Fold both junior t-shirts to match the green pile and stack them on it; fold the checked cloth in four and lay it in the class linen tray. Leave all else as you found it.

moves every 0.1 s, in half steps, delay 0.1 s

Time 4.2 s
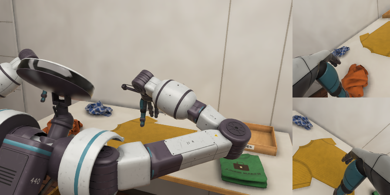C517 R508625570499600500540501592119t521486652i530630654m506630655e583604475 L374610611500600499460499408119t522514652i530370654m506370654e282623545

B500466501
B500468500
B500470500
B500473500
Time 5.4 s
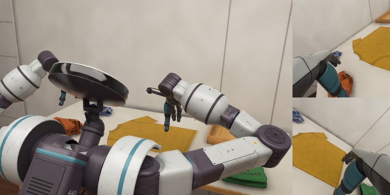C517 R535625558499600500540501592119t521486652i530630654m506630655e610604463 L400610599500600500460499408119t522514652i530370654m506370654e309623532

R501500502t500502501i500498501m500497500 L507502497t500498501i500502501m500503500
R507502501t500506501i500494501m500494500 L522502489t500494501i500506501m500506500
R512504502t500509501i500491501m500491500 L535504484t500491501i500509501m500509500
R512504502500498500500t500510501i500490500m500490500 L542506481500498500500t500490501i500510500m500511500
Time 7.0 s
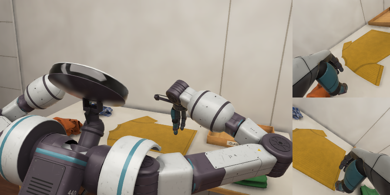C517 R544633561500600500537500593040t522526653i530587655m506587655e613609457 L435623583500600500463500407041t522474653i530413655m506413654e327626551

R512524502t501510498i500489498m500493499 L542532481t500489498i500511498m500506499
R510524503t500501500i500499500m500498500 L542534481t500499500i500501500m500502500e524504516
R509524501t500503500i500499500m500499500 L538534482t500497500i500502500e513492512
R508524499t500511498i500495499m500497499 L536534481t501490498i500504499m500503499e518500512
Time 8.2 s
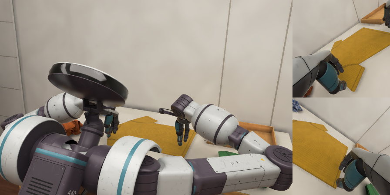C517 R549650561500600500535500594030t521533653i530583654m506583654e614617450 L459647573500600499464500407030t522467653i530417654m506416655e343636560

R504536499 L517548489
R504530499 L514542492
R504522499 L510530494
R502516499 L507520495
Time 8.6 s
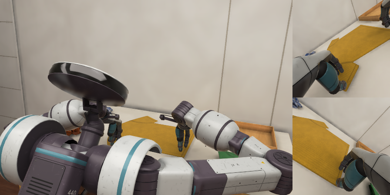C517 R550658561500600500535500594030t521533653i530583654m506583654e615620448 L463657570500600499464499407030t522467653i530417654m506416655e346642560

R500508500 L504512499
hold
L500500500
hold
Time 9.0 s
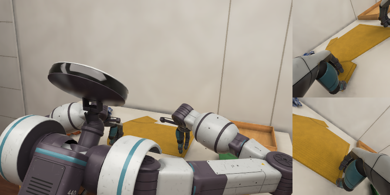C517 R550660561500600500535500594030t521533653i530583654m506583654e615621447 L464660570500600499464500407030t522467653i530417654m506416655e346644560

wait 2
R500506500 L498504501
R498514501 L496512501
R496520501 L494520502
R496522501 L494522502
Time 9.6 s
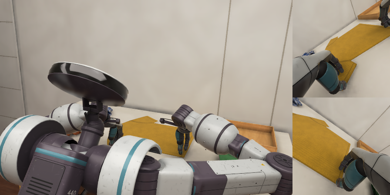C517 R550662561500600500535500594030t521533653i530583654m506583654e615622447 L464662570500600500464500407030t522467653i530417654m506416655e346644559

R498520501 L496518501
R500514500 L500510500
R500508500 L500506500
R500506500 L500506500
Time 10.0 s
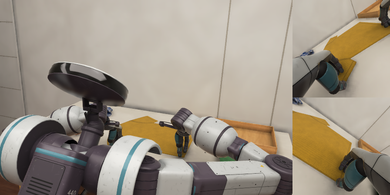C517 R550665561500600500535500594030t521533653i530583654m506583654e614624447 L463665570500600500464500407030t522467653i530417654m506416655e344645558

R500508500i500500501 L500506500
L500508500
hold
Ri500501500
hold
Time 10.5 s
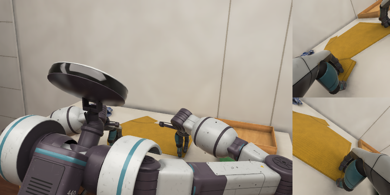C517 R550665561500600501535499593029t521533653i530582654m506583654e614624447 L463665570501600500464501407030t522467653i530417654m506417654e344646557

Rm500501501
hold
Rt500504500i500497500m500497500 L501506502t500497500i500502500m500503500
R501508504t500505500i500496500m500495500 L501506504t500495500i500504500m500505500
R502508506t500505500i500496500 L502506506
R502508506t500505500i500495500m500495500 L503508507t500496500i500504500m500504500
R502508506t500505500i500496500m500495500 L502506506t500497500i500504500m500504500
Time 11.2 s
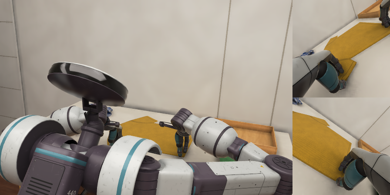C517 R550665562500600500535500594022t521536653i530580654m506579654e614624448 L463665571501600500464500407022t522463653i530420654m506421654e344646557

R502508506t500505500i500495500m500495500 L502506506t500497500m500504500
R502508506t500505500i500495500m500495500 L503506507t500496500i500504500m500504500
R503508507t500506499i500495500m500495500 L502508506t500496500i500503500m500504500
R503508507t500506499i500495500m500495500 L502508506t500496500i500503500m500504500
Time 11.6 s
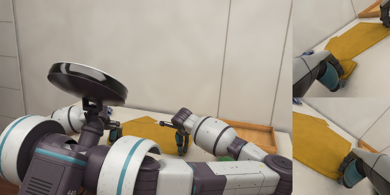C517 R550665563500600500535500594013t521541654i529574655m506574654e614625448 L464665572500600500464500407015t522461653i530425654m506425654e344646558

R502508506t500505500i500495500m500495500 L503506507t500495500i500503501m500504501
R501508504t500504500i500496500m500495500 Lt500495500i500503501m500504501
Rt500504500i500495500m500495500 L501508504t500495500i500503501m500504501
Rt500505500i500495500m500495500 Lt500495500i500505500m500505500
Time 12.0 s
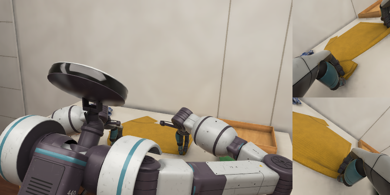C517 R551665564500600500535500594001t521546653i529568655m506568654e614625449 L464665573500600500464500407005t522456653i530430654m506431654e345646558

Rt500506500i500495500m500495500 L500508500t499495500i500505500m500505500
Rt500503499i500498499m500498499 L500506500t499495500i500506500m500505500
Rt501516494i500489496m500494497 Lt500494500i500504500m500505500
Rt503529488i499480492m501490495 Lt500492499i500501499
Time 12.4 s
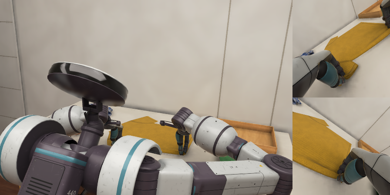C517 R551665564500600500535500594000t521547655i530566656m506564655e614625449 L464665573501600500464500407000t521453654i530434656m506436655e345646558

R500508500t504538483i499474489m501487494 Lt501489496i500508497m500504498
Lt502475491i499517493m501508496
Lt504464484i499524489m501512493
L500508500t505460482i498524488m501512493
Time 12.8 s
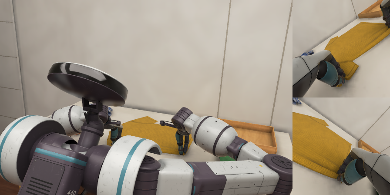C517 R551665564500600500535500594000t521547654i529565655m505562654e614625449 L464665573500600500464500407000t521453654i530438655m506438655e345646558

Li499524489
Rt505538483
L500506500500500500500
hold
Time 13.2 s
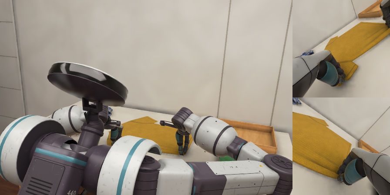C517 R551665564500600500535500594000t521547654i529565655m505561654e614625449 L464665573500600500464500407000t520450654i530441654m505438654e345646558

hold
hold
R502506499 L503500501
R502502499 L504492505
R503496501 L507480508t506463483
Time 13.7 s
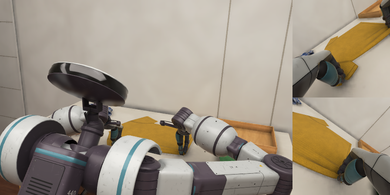C517 R551665564500600500535500594000t521547654i529565655m505561654e614625449 L464665573500600500464500407000t520450654i530441654m505438654e345646558

R503492501498502501500 L508468510
R503488503 L509464511
R503486503 L510464513
R501486504 L509464516
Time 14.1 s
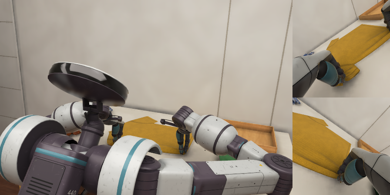C517 R551663564500600499536501593000t521547654i529565655m505561654e614624449 L466659575500600500464500407000t520450654i530441654m505438654e348644560

R502486506 L507464519501500502500
R503486507 L508466520
R504488509 L509466522
R504490509 L509470522e513480512
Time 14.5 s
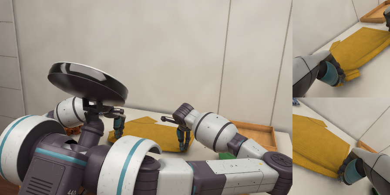C517 R552660565500600499536501593000t521547654i529565655m505561654e614623450 L468651579500600500464500407000t520450654i530441654m505438654e352641563

R504490509 L510470524
R504490509 L510472526
R504492509 L509474527
R504492509 L511478528
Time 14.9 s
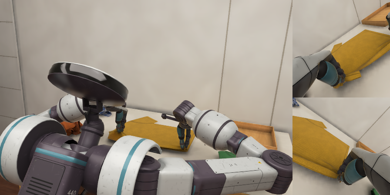C517 R553658568500600499536501593000t521548654i529565655m505561654e613622452 L470644585500600500464500407000t520450654i530441654m505438654e356638566

R504492509 L512478530
R504492509 L513478532
R504494511 L513478532
R504494511 L513482532
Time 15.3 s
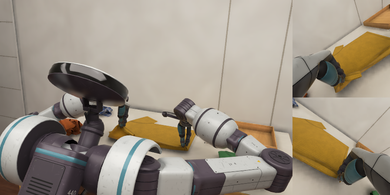C517 R554656570500600499536501593000t521548654i529565655m505560654e613622454 L472640591499600500464500407000t520450654i530441654m505438654e359636568

R504494511 L513484532
R503496507 L510488524
R504498505 L507494517
L504498509
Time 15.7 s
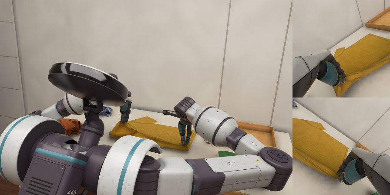C517 R554655572500600499536501593000t521548654i529565655m505561654e612621455 L475636598499600500464500407000t520450654i530441654m505438654e363634570

hold
R500500500
hold
hold
hold
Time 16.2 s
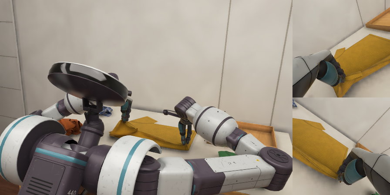C517 R555655572500600499536501593000t521548654i529564655m505561654e612621455 L475636599500600500464500407000t519450654i530441654m505438654e364634570

hold
hold
hold
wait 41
R501500502 L503500507498500501500
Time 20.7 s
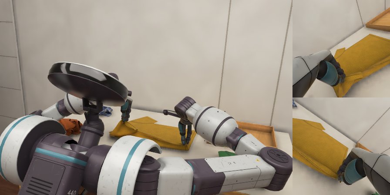C517 R555655572500600499536501593000t521548654i529564655m505561654e612621455 L475636599500600500464500407000t519449654i530441654m505438654e364634570

R502500506497500499500 L507500517496500501500
R504500509494500500500 L510500526494502502500e513492506
R504500511493500503500 L514502535493502503500e518490508
R505500513491500504500 L516502539492500501500e525490509
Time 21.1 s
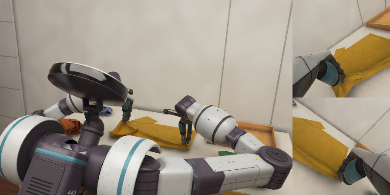C517 R555655573499600496536504593000t521548654i529564655m505561654e612621457 L477636603498600497464496407000t519449654i530441654m505438654e365633571

R506500515491500504500e496490517 L518504540492500501500
R505500513491498504500 L516504541493500503500
R505500513493500503500 L516504539491500504500
R505502513493500503500 L516506539491500504500
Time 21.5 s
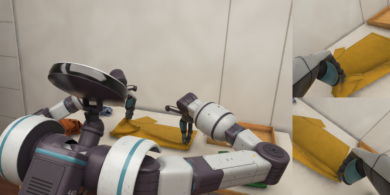C517 R556655576497599489536511593000t521549654i529564655m505561654e611619460 L480637611496599490464489407000t519449654i530441654m505438654e371632573

R505502513491500504500 L515510537493500503500
R508504514491500504500 L515516537493500503500
R506504515491500504500 L514522535493500503500
R503508514491500504500 L514526535493500503500
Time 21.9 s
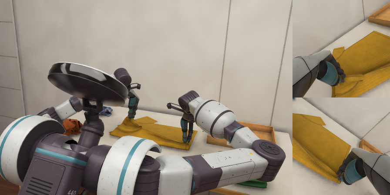C517 R557656579494598483535518592000t521549654i529564655m505561654e609619465 L483639619493598482464481409000t519449654i530441654m505438654e378631575

R505508513491500504500 L513528533491500504500
R505508513490500502500 L513530532491500504500
R505508513491500504500 L512532530493500503500
R505508513493500503500 L512532530493500503500
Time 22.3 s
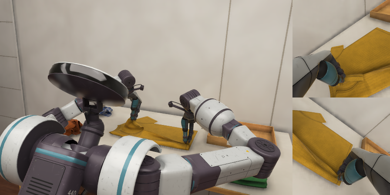C517 R558657581491597475535526590000t521549654i529564655m505561654e607619469 L486646626491596475465473410000t519449654i530441654m505438654e384632576

R505508513493500503500 L509532529493500503500
R503510512493500503500 L510532526494500502500
R504510509493500503500 L510534524494498502500e518500501
R506508509493500503500 L509534522494498502500
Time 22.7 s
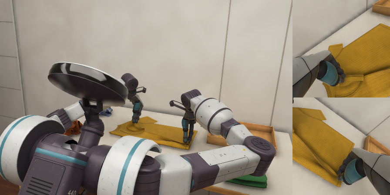C517 R559659584489595470534532588000t521549654i529564655m505561654e605619473 L488653632489594469465467412000t519449654i530441654m505437654e390633576

R504508509494500502500 L509532518494500502500
R502508506496500500500 L505526513
R501506504496500500500 L504518509498500501500
R501500502498500501500
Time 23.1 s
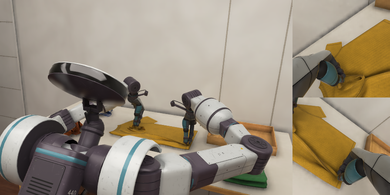C517 R560661585488593466534537587000t521549654i529564655m505561654e603620476 L489659635487593465466463413000t519449654i530441654m505437655e393634576

hold
L500500500
hold
hold
hold
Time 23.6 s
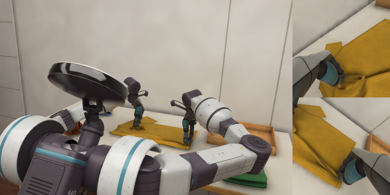C517 R560661585487593465533537587000t521549654i529564655m505561654e603620477 L490660636487593465466463413000t519449654i530441654m505437655e394634576

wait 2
Rt504532486i500480491m501493496 Lt506469486i499516493m502510495
R501500502t502513494i500499498m501505499 L501500502t504489494i500499499m501497498
R501500504t501491499i502514500m501518501 L501500504t503511499i501484501m501482501
Rt501483500i503518500m501516500 L502500506499500503500t503517500i501479500m501485499
R501500502t499476502i501516501m500519501 L502500506t503521501i501480501m500482500
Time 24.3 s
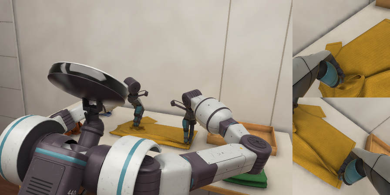C517 R560661586487593465533537587000t522552651i528566654m506567654e603620477 L490660636487593465466463413000t518450652i529437655m506432654e394634576

R501500504501500502500t500487501i501510500m500510500 L501500504t500513501i500486500m500491500
Rt500496500 L501500504t500505500i501494500
R501500502m500501500 Lm500499500
Lt500499500
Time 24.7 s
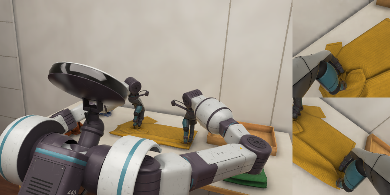C517 R560661586487593465533537587032t521531653i530584655m506585654e603620477 L490660637486592465467462414032t521469653i530416655m506415654e396633577

hold
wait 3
R503500507502500499500 L503500507504500499500
R507500519504500499500 L506500515507500497500
R511500528507500497500e497494508 L510500524509500496500
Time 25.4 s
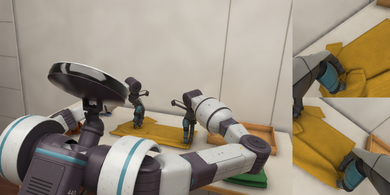C517 R561661587487593466533536587033t521531653i530584655m506585654e602620477 L490660638487593466467463413032t521468653i530416655m506415654e396633577

R511498532511500496500 L509500529511500496500
R513496533513500495500 L512498530513500495500
R513496532513500495500 L512496530513500495500
R512496530511500496500 L512496530513500495500
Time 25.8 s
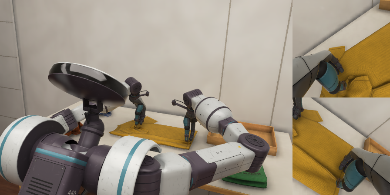C517 R563661594490596472534529589033t521531653i530584655m506585654e601619479 L493660644489596473466471411032t521468653i530416655m506415654e397634577

R512494530511500496500 L512494530513500495500
R511488528513502495500 L511488528513500495500
R511482528513500495500 L511482528513500495500e503488503
R510478526513500495500 L513478527511500496500e505484502
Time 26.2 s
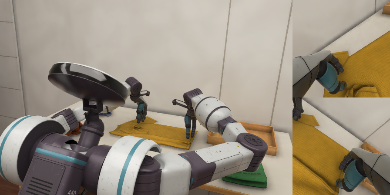C517 R566659601493598481535521591032t521531653i530584655m506585654e601620480 L495658651493598482465481408032t521468653i530416655m506415654e398633577

R510476526513500495500 L511476528511500496500
R508474525511500496500 L511472528513500495500
R507470523511500496500 L509470527513500495500
R507474517509500496500e501484502 L506474521509500496500
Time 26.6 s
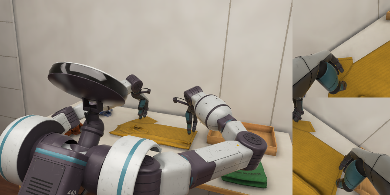C517 R568654607496599489536512593032t521531653i530584655m506585654e600618481 L498653658496599490464490407032t521468653i530416655m506415654e400630577

R506482510507500497500 L506480515506500498500
R502490506 L505490507504500499500
hold
hold
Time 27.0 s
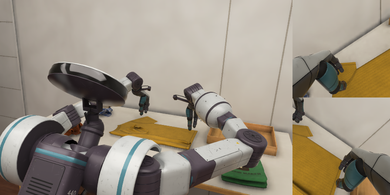C517 R569650610498600494536506593032t521531653i530584655m506585654e600616482 L500648661498600495464495407032t521468653i530416655m506415654e401628578

L498500501
R501500502t500502500i500498500m500499500 L501500502t500498500i500502500m500501500
R507500512502500499500m500499500 L504500511m500500501
R510502524t501507499i500495499m500498500 L510502524502500499500t500493499i500504499m500502500
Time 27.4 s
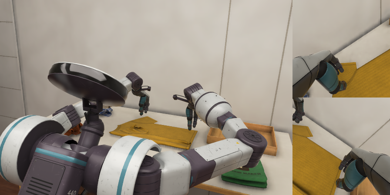C517 R569650610498600495536506593032t521532653i530584655m506585654e600616482 L499649661498600496464495407031t521468653i530416655m506416654e401628578

R514504535504500499500t500501500i500499500m500501500 L514504535504500499500t500499500i500501500m500502500
R517506543506500498500t500504499i500497499m500499500 L518504540506500498500t500501500
R517506543506500500500t500498500i500502500 L516506541
R516508539 L516508539504498499500
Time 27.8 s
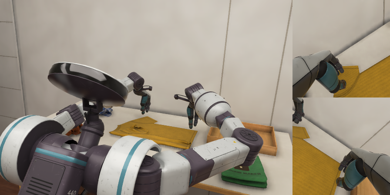C517 R572650617499600497536503593026t522535653i530581654m506584654e597617486 L502649668499600497464497407026t521465653i530418654m506418654e406627578

R516510535504500499500 L515510537
R513512533 L515512533504500499500
R513514532504500499500e487500516 L515514531
R510518530e487500516 L514518529
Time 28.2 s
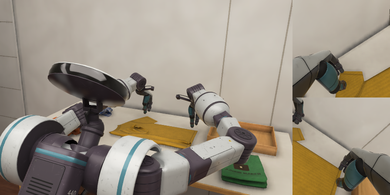C517 R576652626499600499536501593028t522534653i530582654m506583654e593618491 L505651676500600499464499407028t521466653i530418655m506418654e414625578

R510524526 L512526525
R509530522 L512534523502500499500
R507530517 L509534518
R504524511 L507526512
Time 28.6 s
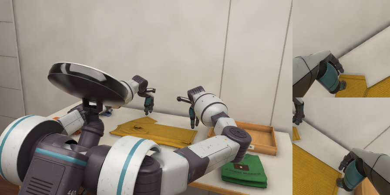C517 R578657631499600500536500593028t522534653i530582654m506583654e590619494 L508657682500600499464499407028t521466653i530418655m506418654e421625577

R502512506 L502514506e502498499
hold
hold
hold
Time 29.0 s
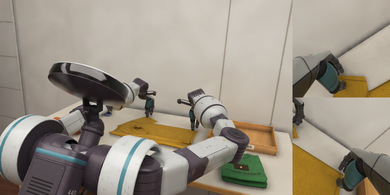C517 R579661633500600500536500593028t522534653i530582654m506583654e589620495 L509660684500600500464500407028t521466653i530418655m506418654e423625576

hold
hold
R500502500 L500500500
R500510500 L496508501
